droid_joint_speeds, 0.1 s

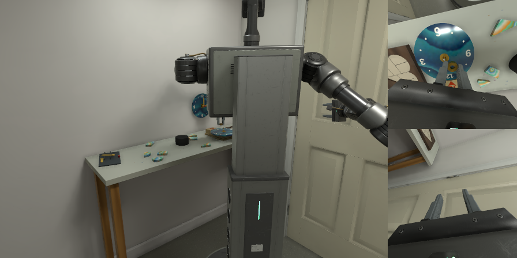R joints -53 25 55 136 -31 6 144, 311 -480 234, 97 16 -17, 17 3 98, 48. L joints 90 1 -109 66 -72 8 168, 585 55 109, 0 0 -100, -21 98 0, 22. Torso joints 798. Base. Camera -994 247 504, 96 -1 -26, -1 -100 -2

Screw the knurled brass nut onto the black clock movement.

[0.00, 0.00, 0.00, 0.01, 0.00, -0.01, 0.00, 0.57, -0.10, -0.13, -0.05, -0.24, 0.09, -0.05, -0.05, 1.00, 0.000, 0.000, 0.000, 0.00]
